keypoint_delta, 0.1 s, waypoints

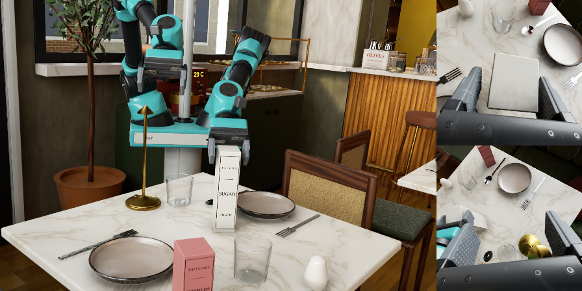R -134 140 1106, 2 67 -74, -100 -1 -3, 94. L 46 295 1037, 7 64 -77, -100 -1 -9, 73. Camera 482, 2 25 97, 100 -7 0

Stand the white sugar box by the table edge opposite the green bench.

R499501500502498500502499499 L501507491501500500501500500
